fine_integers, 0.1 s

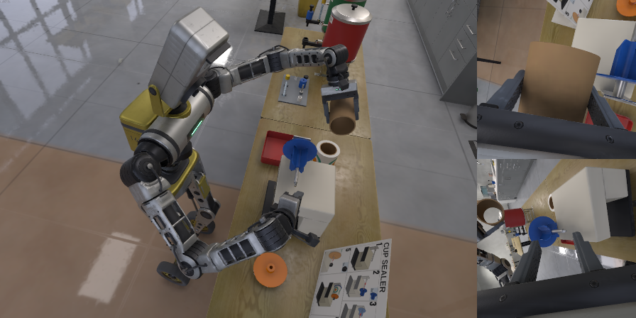R 490 -110 426, 20 84 -51, 10 -53 -84, 46. L 550 243 489, 43 -30 -85, -90 -14 -41, 82. Base. Camera 449 -582 1134, -19 61 -77, 93 36 5
49010,-11035,42587,-21157,159,-2693,4637,55049,24331,48883,-21648,20070,-8365,8199,0,0,0

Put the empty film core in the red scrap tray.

48646,-9000,45555,-18802,-286,-1024,4637,53995,28668,47735,-21668,20210,-8137,7199,-6,-1,3
